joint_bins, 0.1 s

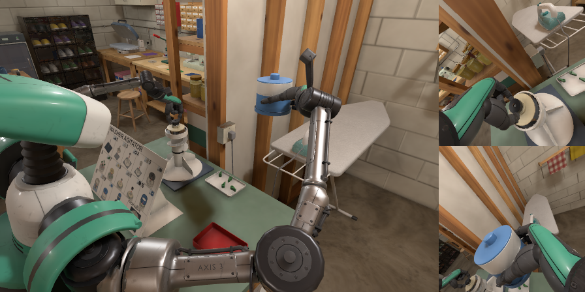R joints 104 54 -69 81 114 -49 56, 624 -152 483, 7 93 -37, 100 -9 -2, 91, tips 15 -10 124, 20 96 126, 3 96 126, -13 94 122, -28 94 107. L joints 125 63 -109 93 83 -65 36, 590 330 266, -1 0 -100, -100 -6 1, 15, tips 12 -25 124, 15 -66 125, 7 -43 69, -10 -40 62, -21 -41 55. Torso joints 255. Base. Camera -12 -542 738, 61 61 -50, 71 -71 0

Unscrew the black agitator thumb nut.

128 128 128 128 128 128 128 204 128 128 128 128 128 128 128 128 128 128 128 128 128 128 128 127 117 127 126 117 107 172 0 128 128 128 128 128 128 128 128 128 128 128 128 128 128 127 128 128 128 128
